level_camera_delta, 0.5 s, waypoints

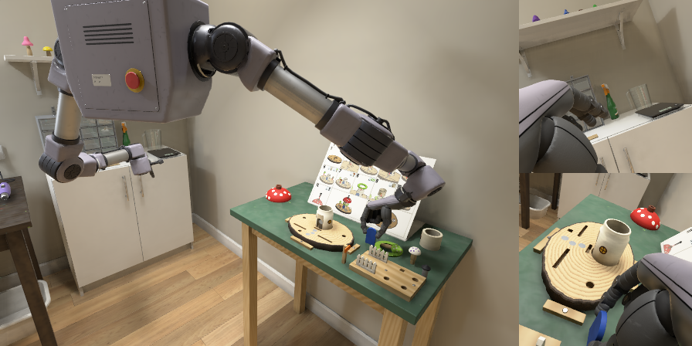R 363 465 777, -19 97 -17, -60 2 80, 13, tips 14 27 124, 22 66 125, 5 44 66, -11 40 58, -27 38 54. L -552 420 1319, -7 70 71, 50 64 -58, 96, tips 15 12 123, 26 -105 124, 5 -106 125, -16 -106 122, -40 -102 103. Base. Camera 528, 0 33 95, 100 -1 0

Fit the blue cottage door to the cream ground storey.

R500493500500500500487t503514496i499487496m500502496r500502497l500502497 L500500500 B500500500
